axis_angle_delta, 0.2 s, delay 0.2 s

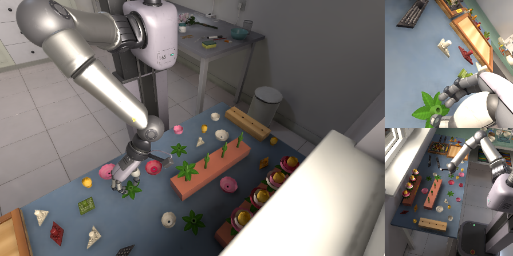R 412 -354 23, 0 1 -100, -7 -100 -1, 20, tips 13 23 105, 20 56 106, 5 56 106, -8 34 55. Base. Camera 723 -423 549, -51 50 -70, 66 75 6

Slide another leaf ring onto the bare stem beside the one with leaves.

position: 0.0 0.0 -0.9; rotation: -0.32 0.04 0.95 0.1; gripper: 0.7; thumb: 0.0 0.2 -0.1; index: 0.0 -1.0 0.0; middle: 0.0 -0.9 0.0; ring: 0.0 0.0 0.0
